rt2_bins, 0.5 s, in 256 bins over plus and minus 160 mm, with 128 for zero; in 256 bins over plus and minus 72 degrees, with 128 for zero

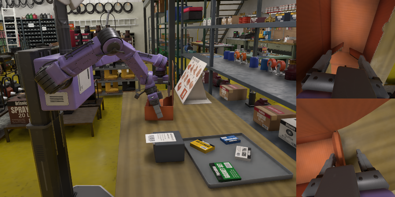R 513 20 43, 33 -8 -94, -4 -100 7, 67. L 520 245 88, 1 0 -100, -100 8 -1, 86. Base. Camera 526 -1191 486, -6 96 -28, 100 5 -3

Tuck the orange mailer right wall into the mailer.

0 128 129 125 133 125 128 177 128 128 128 128 128 128 22 128 128 128
